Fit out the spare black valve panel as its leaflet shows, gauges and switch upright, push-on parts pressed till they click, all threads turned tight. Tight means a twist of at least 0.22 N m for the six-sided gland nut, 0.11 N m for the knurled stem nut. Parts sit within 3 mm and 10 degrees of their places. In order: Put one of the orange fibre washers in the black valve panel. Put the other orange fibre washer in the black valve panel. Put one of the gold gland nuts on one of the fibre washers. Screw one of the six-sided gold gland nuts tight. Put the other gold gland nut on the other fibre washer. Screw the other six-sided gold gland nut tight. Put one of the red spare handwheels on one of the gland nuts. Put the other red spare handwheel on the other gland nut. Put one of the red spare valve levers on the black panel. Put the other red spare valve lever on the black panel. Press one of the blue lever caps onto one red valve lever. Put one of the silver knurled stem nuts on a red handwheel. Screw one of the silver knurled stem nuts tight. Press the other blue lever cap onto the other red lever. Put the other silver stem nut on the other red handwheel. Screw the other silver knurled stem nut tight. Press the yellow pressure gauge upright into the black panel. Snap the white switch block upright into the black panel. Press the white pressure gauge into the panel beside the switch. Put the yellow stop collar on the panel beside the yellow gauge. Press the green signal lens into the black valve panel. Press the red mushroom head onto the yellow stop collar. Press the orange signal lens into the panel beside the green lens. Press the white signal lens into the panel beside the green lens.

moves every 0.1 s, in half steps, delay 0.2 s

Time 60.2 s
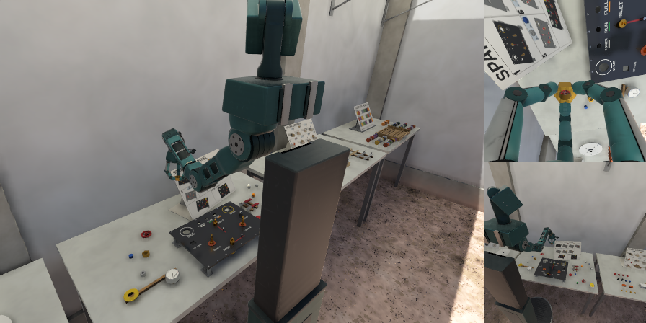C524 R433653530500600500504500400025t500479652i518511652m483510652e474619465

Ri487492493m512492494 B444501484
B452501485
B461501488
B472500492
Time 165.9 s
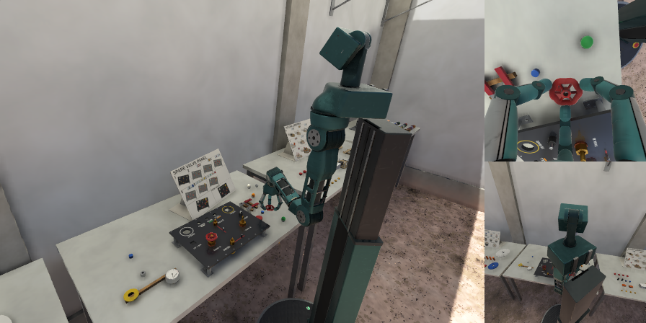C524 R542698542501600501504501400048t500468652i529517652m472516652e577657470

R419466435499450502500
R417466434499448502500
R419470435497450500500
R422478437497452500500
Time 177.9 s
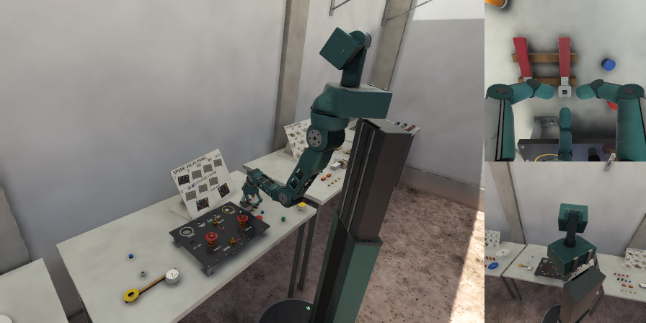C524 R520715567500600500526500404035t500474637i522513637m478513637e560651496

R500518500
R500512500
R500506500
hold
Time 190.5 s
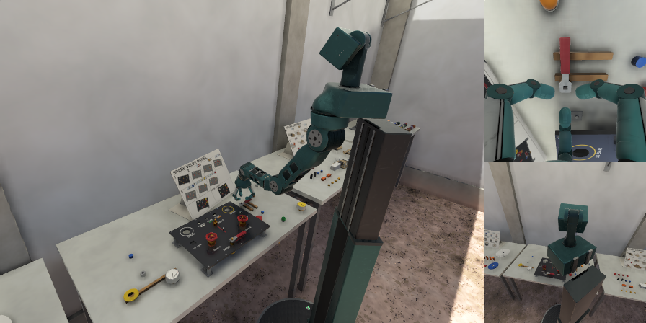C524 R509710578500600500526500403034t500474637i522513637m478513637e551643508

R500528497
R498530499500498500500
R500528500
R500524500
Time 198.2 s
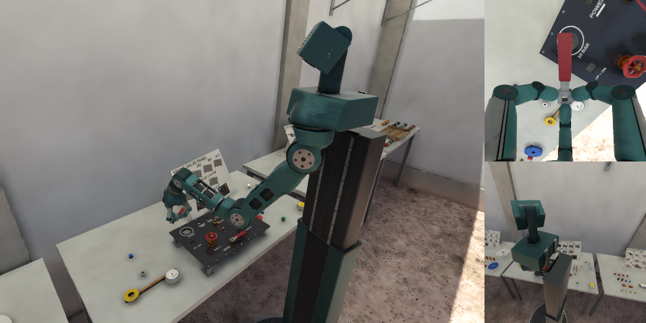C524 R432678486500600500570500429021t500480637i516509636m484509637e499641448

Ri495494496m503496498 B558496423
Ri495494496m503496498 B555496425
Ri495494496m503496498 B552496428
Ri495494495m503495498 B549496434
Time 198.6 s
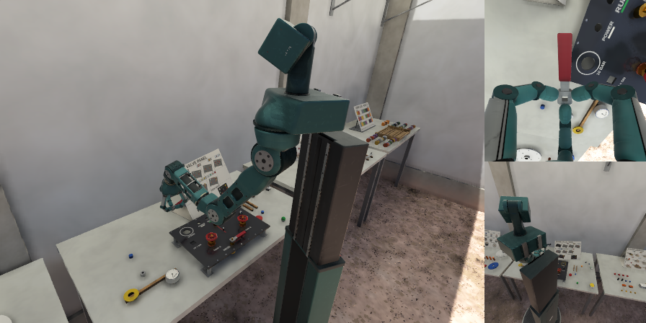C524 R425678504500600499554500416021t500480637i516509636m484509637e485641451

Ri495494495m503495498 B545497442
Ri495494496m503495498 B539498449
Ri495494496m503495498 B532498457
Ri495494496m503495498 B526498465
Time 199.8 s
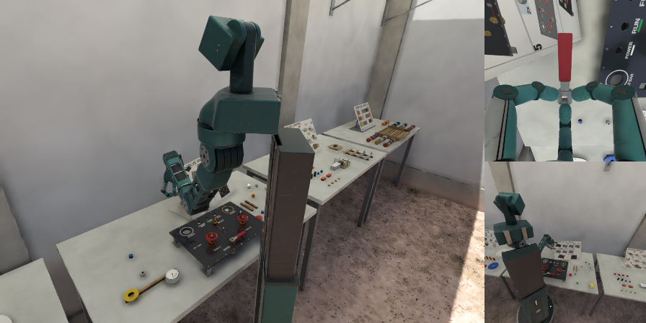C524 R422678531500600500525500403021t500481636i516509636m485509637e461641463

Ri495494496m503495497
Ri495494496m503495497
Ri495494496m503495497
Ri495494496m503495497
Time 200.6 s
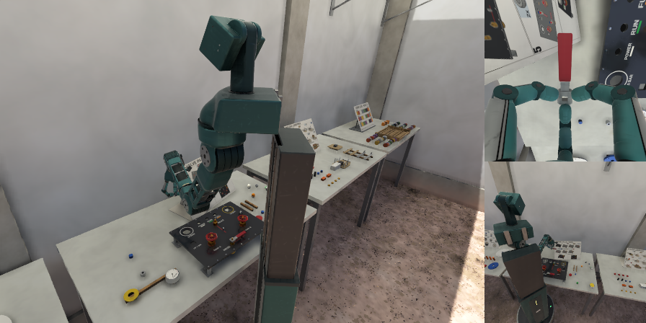C524 R422678532500600500523500403021t500481636i516509636m485509637e462642462

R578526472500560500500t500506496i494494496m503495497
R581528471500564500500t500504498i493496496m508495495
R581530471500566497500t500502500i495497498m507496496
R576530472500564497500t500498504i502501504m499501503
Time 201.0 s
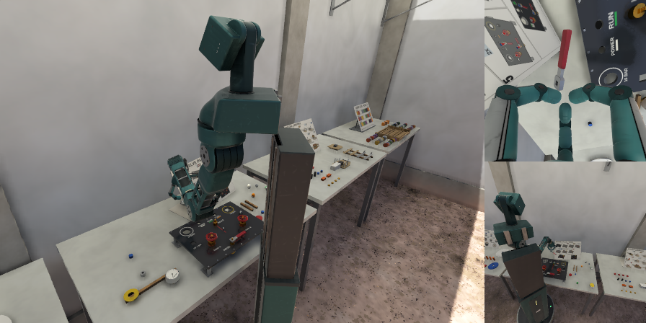C524 R437683527499600500486500401010t500486633i511506633m488507634e468648455

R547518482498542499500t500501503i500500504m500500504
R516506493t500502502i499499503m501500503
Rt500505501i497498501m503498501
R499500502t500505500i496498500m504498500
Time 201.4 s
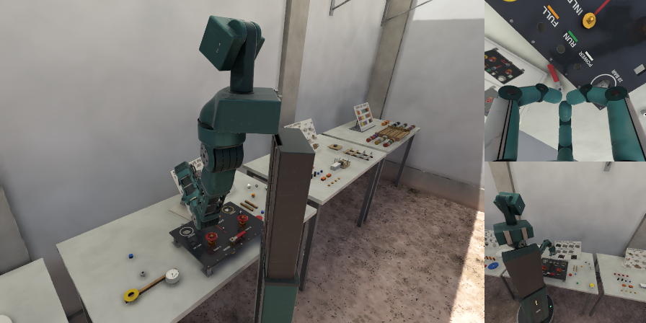C524 R449688522499600500450499413007t500486636i510506636m491505636e472650452

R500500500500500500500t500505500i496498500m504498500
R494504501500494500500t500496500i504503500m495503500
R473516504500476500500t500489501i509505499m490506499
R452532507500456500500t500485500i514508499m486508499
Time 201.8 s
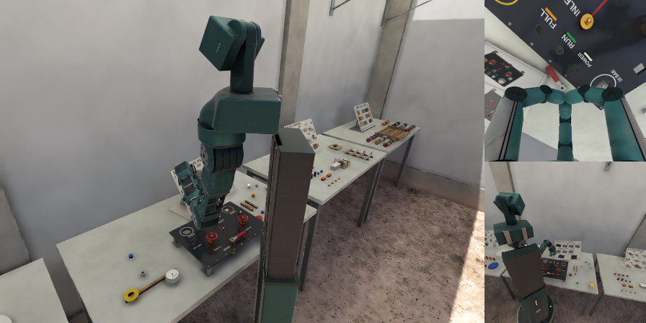C524 R449688522499600500450499413001t500491637i507504637m493504637e472650452

R440546510501444498500t500488501i512507500m489507500
R439558511501442498500t500493499
R448574509502452501500
R465584507502468501500
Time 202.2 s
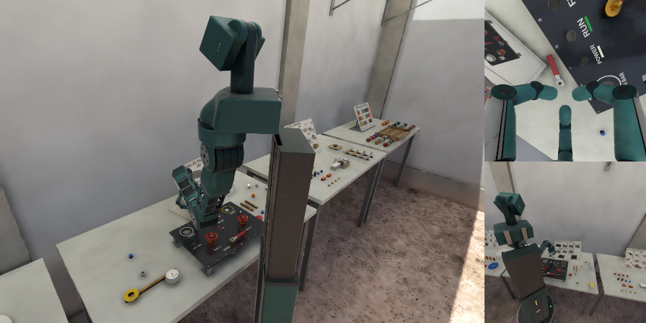C524 R441694523500600499476499403028t500477637i519511636m481511636e471650452

R482574503502482501500
R492554501
R498528499
R502518494
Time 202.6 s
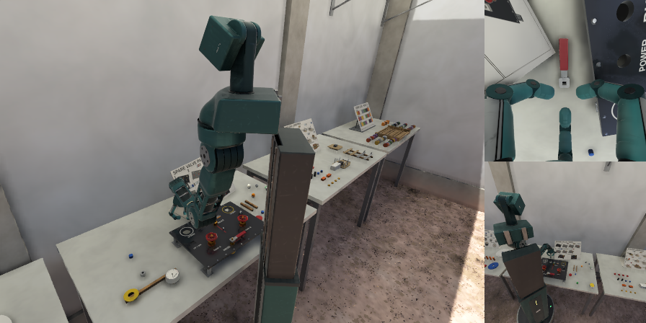C524 R433711525501600500502500400035t500474636i522513636m478513637e469649453

hold
R505510494499500502500
Ri504503503
Ri505503503
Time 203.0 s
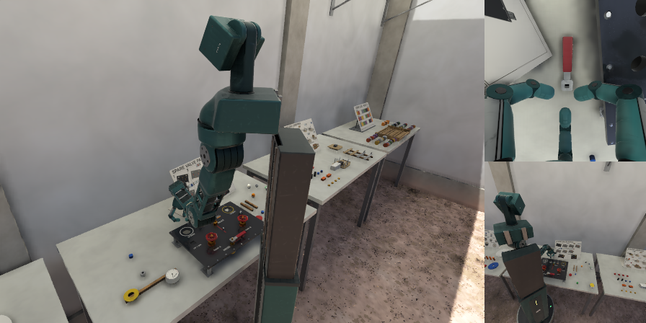C524 R432712526501600500503500400033t500474636i519511635m478513637e468649453

R505512494t500501500
R505522494i506504503
R506534492i507504504
R508544491499502502500
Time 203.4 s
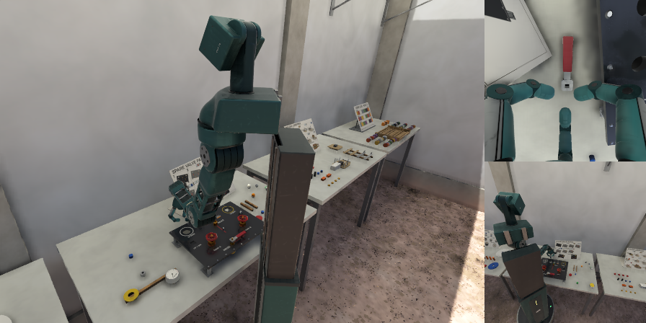C524 R432713526501600500503500400032t500475636i519511635m478513637e468648453

R510552488i508505504
R514554483i509505505
R519554480t500499501i510505505
R522554477
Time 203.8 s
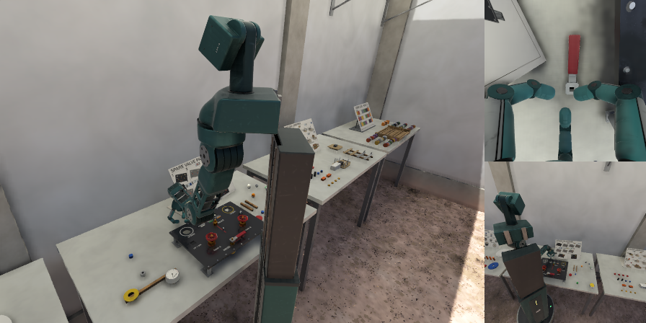C524 R430717527502600500504500400032t500475636i520511636m478513637e466646456

R523550475t500504500i499499501m503498500
Rt500506500i494497499m504497500
Ri493496498
R525538474t500504500i494496499m504497500
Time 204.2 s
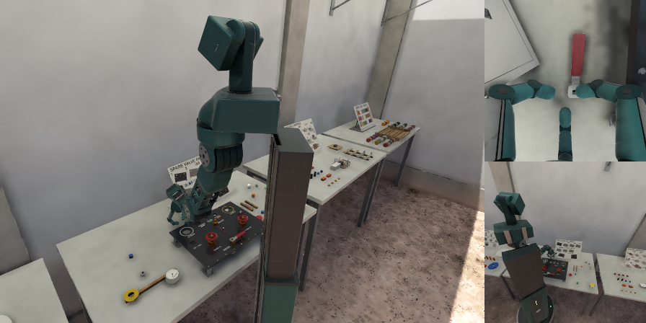C524 R430720528505600498504498400028t500478637i518511638m480512637e464645458

Rt500503500i496498500m504497500
Rt500503500i497498502m504497500
Rt500504500i499499503m500500499
Rt500505500i499500503
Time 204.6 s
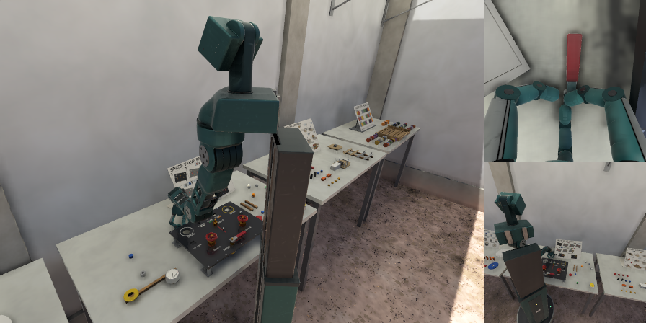C524 R431723526502600498504498400011t500482637i505503634m484509637e466647456

Rt500505500m499500500
Rt500505500
Rt500502498i501500501m502499499
Rt500504496i498499499m506497497
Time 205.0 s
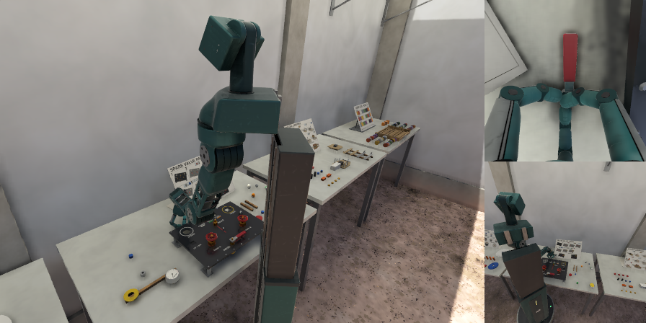C524 R432723526501600499503499400006t500486638i501500634m483510637e467647455

Rt500506494i495497496m509495494
Rt500505496i498499499m506497497
Rt500506497i498499499m505497498
Rt500506497i497498499m505497498
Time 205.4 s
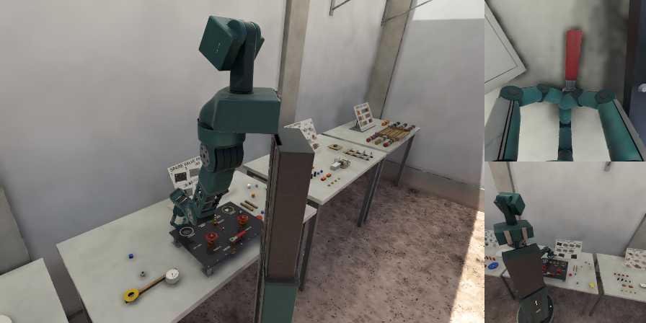C524 R432724525500600499503499400003t500487636i498499632m487508635e467647455

Rt500507496i497498498m505497497
Rt500508495i496497497m506497496
hold
R500500500500500500500 B500500500
Rm506497496
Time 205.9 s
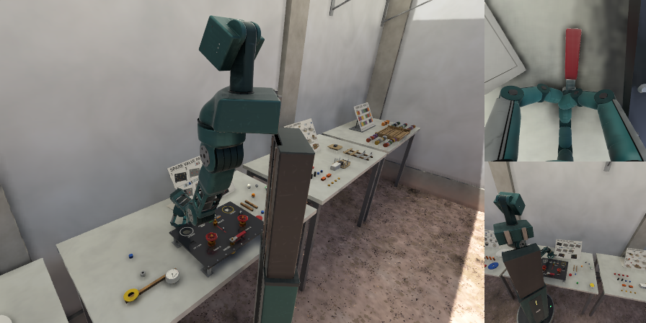C524 R432724525500600500503500400003t500487636i498499632m488507635e467647455

hold
R501500498i495497497
Ri496497497
Rt500503497i502501500m501499498
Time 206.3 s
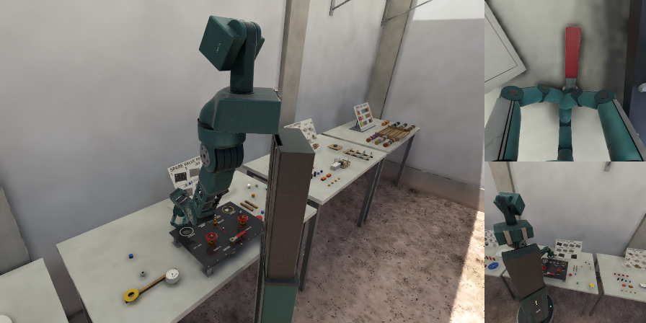C524 R432723525500600499503499400002t500487636i498499633m488507634e467647455

Rt500493501i515508503m495503501
Rt500488501i522513504m490506502
Rt500488501i524514504m490506502
Rt500493500i524514505
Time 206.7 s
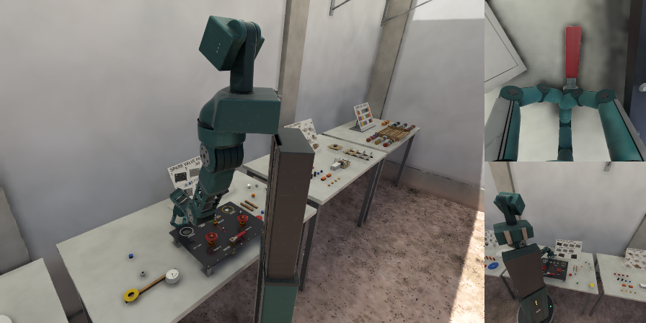C524 R431724526499600500503500400006t500484637i502501632m486508635e467647455

Rt500497500i523514505
Ri524514507
Rt500499500i525514508
Rt500499499i526515508
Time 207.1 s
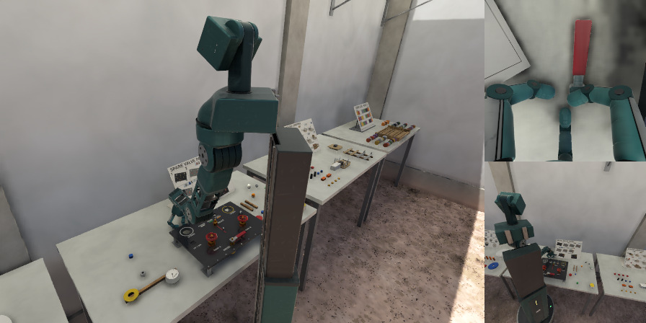C524 R429724527499600500504500400027t500474637i512507630m478513636e466647456

R523494488i528516509
Ri529517509
R526494485i530518509
R530484483499504494500i532518509
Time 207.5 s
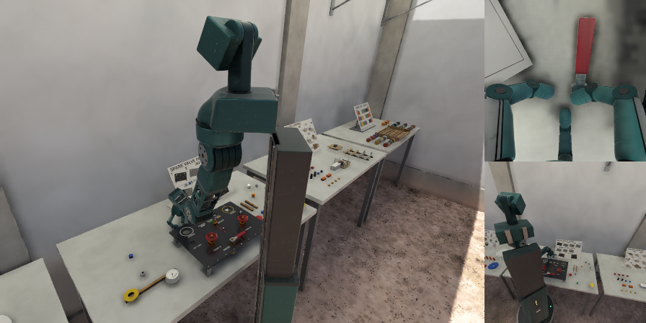C524 R428724527498600500504500400030t500474636i515509631m477513636e466647456

R534472479i533519509
R535462477t500501500i534520508
R536454475i533519506
R512490486502500501500t500502500i531518504m501499500
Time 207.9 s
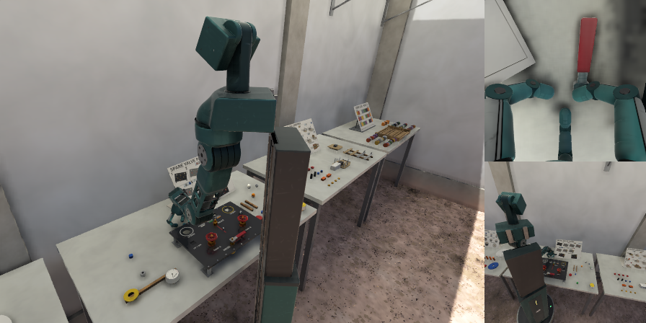C524 R428722528497600500504500400033t500474636i519511637m477513636e468648454

Ri524514500
Ri512507499
Ri507504498
Ri505503498
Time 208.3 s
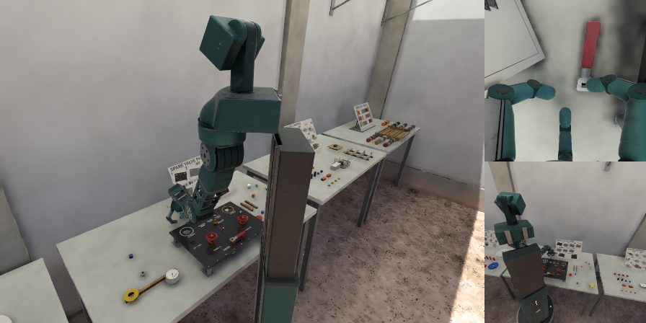C524 R427718529497600501507501400044t500476636i536521641m478513636e466646457

R518516479i501501498
Ri498499499
Ri496498499
Ri496498499
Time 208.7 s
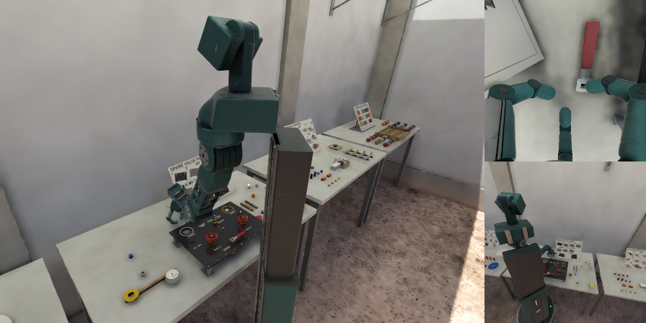C524 R428719529499600500506500400041t500476636i533519639m478512636e465646457

Ri496498499
Ri496498499
Ri496498499
Ri497498500
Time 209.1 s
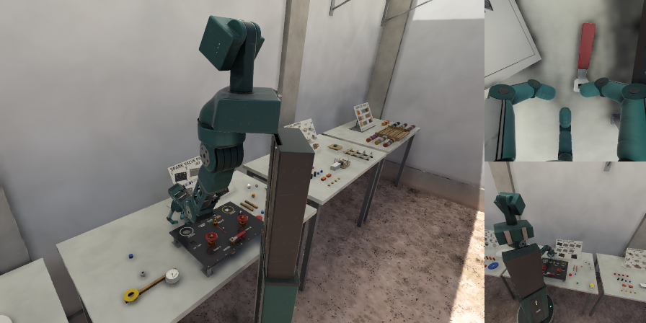C524 R428719528499600499506499400036t500476636i526515637m478512636e466646457

R502512488t500498500i499499500m499500500
R487502497503502505500
R477492502505500504500
R478482508506500502500
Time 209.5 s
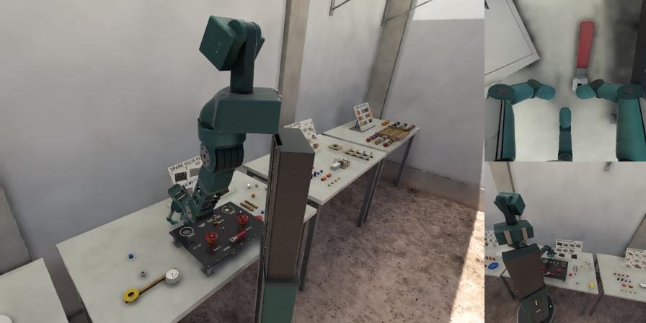C524 R428719528499600499506499400034t500475636i522513637m478513636e466646457

R485482508504500501500t500495500i504503499m495503500
Rt500491505i509505506m490506507
Rt500487512i512507513m488507513
R500500500t500488514i508505511m492504511
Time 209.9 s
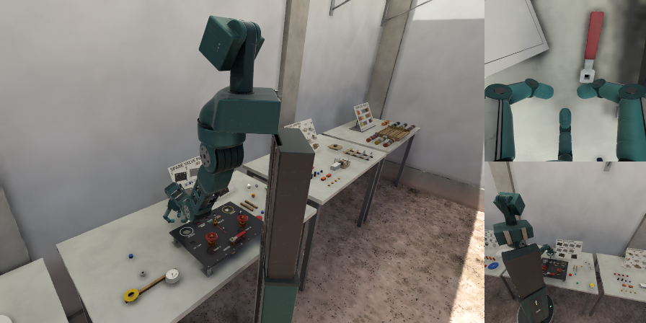C524 R424716529498600501506502400045t500469637i527515638m473515638e464645458

Rt500492509i506504508m494504508
hold
Rt500498501
Rt500500499
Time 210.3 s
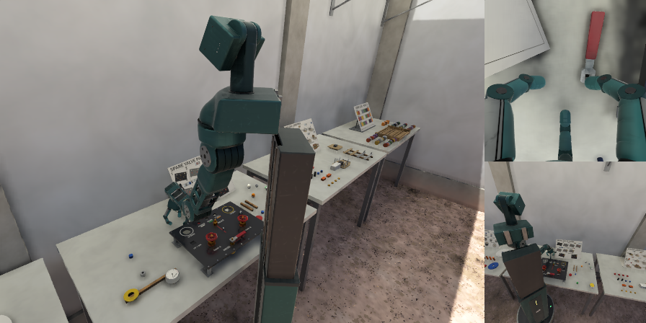C524 R424716529498600502506502400069t500457652i537522651m463521651e464645458

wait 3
Rt500499501
hold
hold
R499502502498498499500
R499508502497498497500
R499510504497500495500
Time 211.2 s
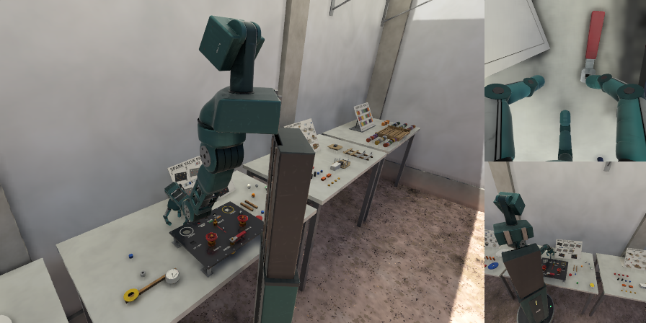C524 R424716529498600502506502400070t500456652i538522651m462522651e464645458

R499512502
R499510502
R501512498
R500510500
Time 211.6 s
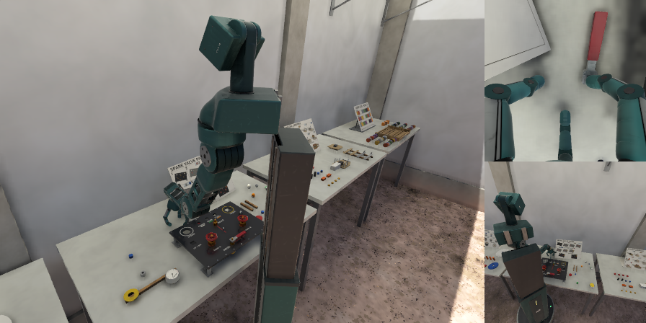C524 R424719529501600500507500400071t500456652i538522651m462522651e462643460

R501510498
R500500500
hold
hold
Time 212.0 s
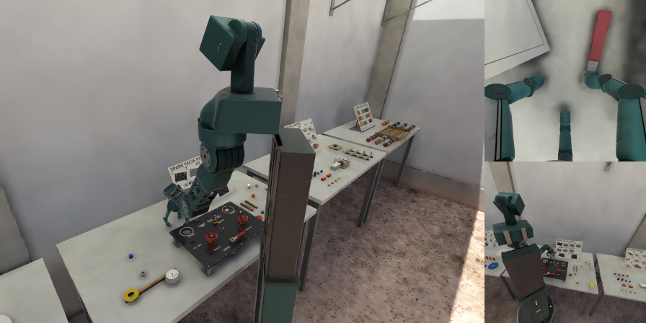C524 R424719529501600500507500400070t500456652i537521651m462522651e461642461

hold
hold
hold
R494502498
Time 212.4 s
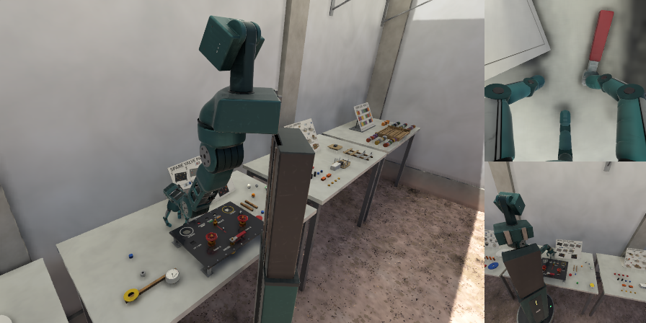C524 R424719529501600500507500400070t500456652i537521651m462522651e461643460

R488502498
R483502496i501501501
R477502496
R473502495
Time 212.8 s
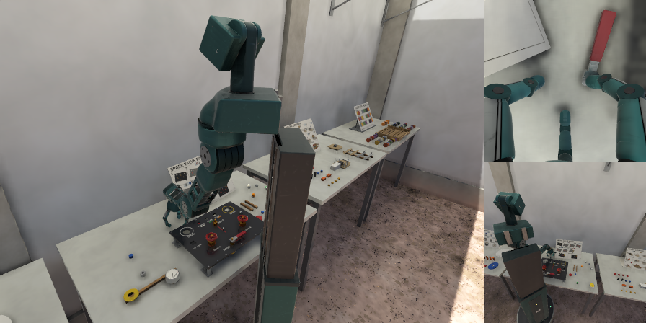C524 R422719529501600500507500400071t500456652i538522651m462522651e460642461

R471502497i499500500
R467502499
R466502500
R466502500i498499500
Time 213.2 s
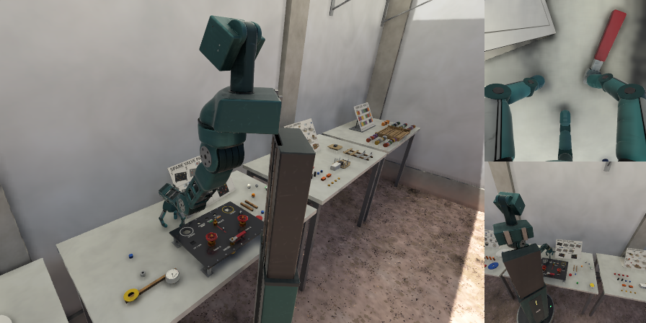C524 R417719528501600500507500400072t500456652i539523652m462522651e456639463

R467502501i497499500
R470502501
R476502501i497498500
R483502502i497498499
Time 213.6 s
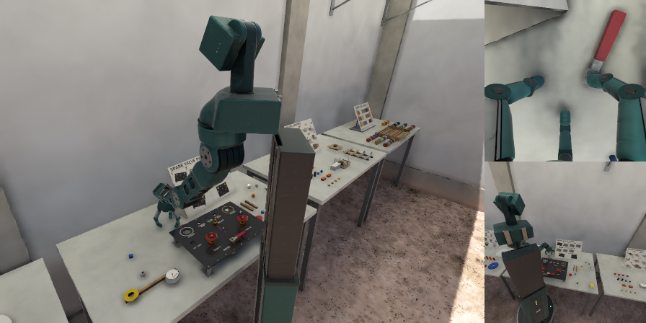C524 R410719528501600500507499400071t500456652i539522652m462522651e449633466

R490500502
R494498501
R500492500
R500486500i500500501
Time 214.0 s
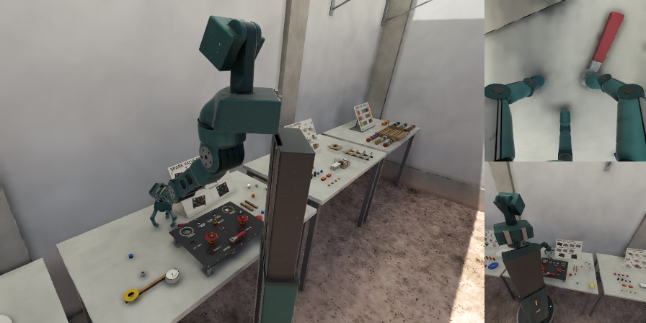C524 R407719529501600500507500400069t500456652i536521651m462522651e447630468

R504482498500502500500t500503496i499499496m502499496
R521484491500516500500t500507491i494497489m507496489
R540486484500530500500t500511487i491495486m510494486
R549488481500536500500t500511489i491495490m510494489
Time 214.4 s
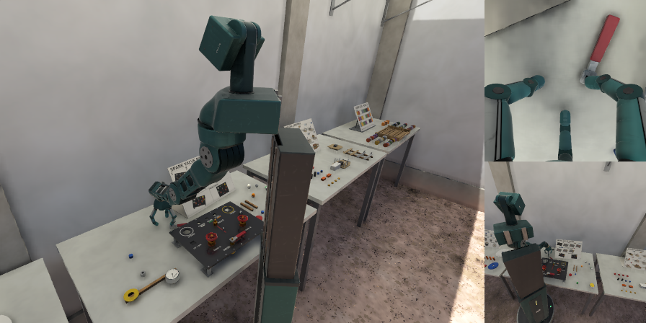C524 R407716528501600500505500400065t500459649i534520649m464521649e450635465

R547488482500536500500t500508494i493496496m508495495
R529492488500524500500i498499499m502499499
R511498496t500503500i497499500m503499500
Rt500501501
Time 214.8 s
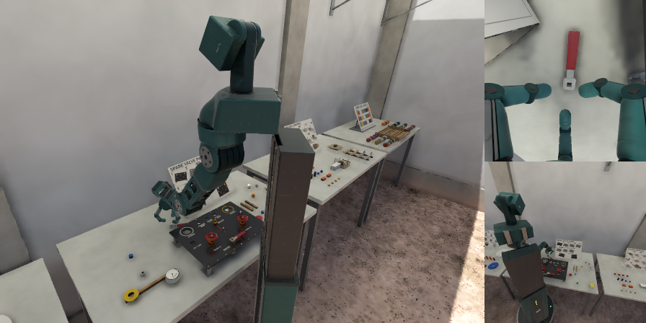C524 R417714524500600500480500402040t500471637i524514637m476514637e456642459

Rt500495503i495497498m505497498
Rt500501499i499500500m501500500
hold
hold
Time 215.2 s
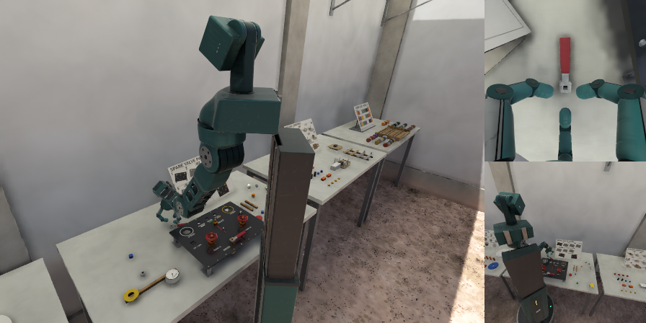C524 R417714524500600500478500402036t500472638i522513637m478513636e456641459

R500510500
R498522499500498500500
R498528499
R498530499
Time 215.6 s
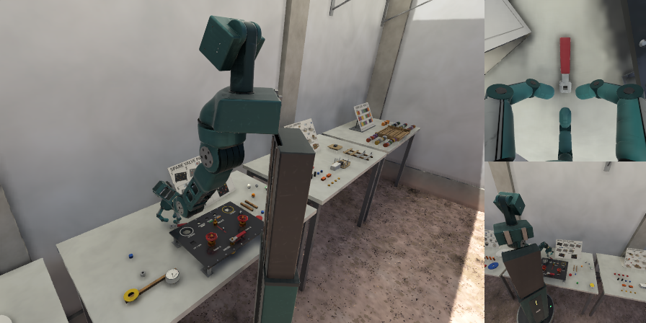C524 R417714524500600500479500402035t500474637i522513637m478513637e456641459

R500528500
R500524500
R500518500
R500512500
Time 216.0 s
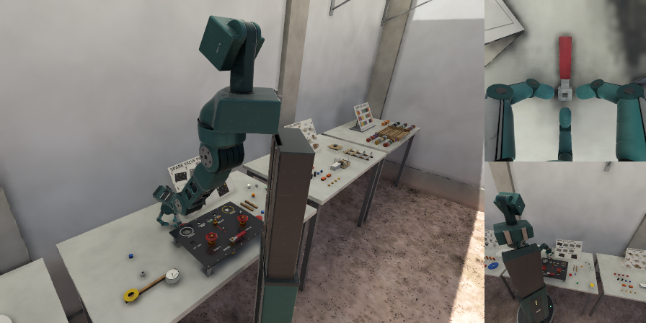C524 R417721524500600500479500402035t500474637i522513637m478513637e454639461

R501506498
R500502500
hold
Rt500503500i497498500m503499500
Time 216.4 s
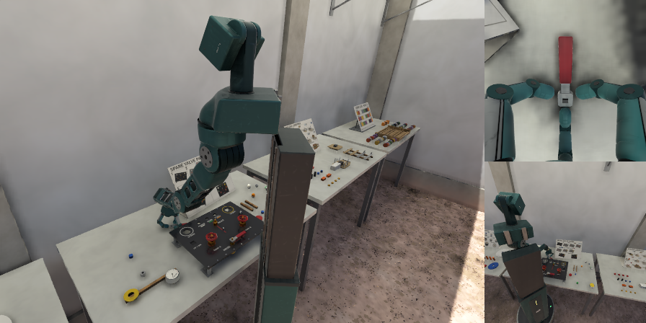C524 R417723524500600500479500402035t500474637i522513637m478513637e453638462

Rt500505500i495497500m504497500
hold
Rt500504500i495497500m505497500
Rt500503500i495497500m505497500
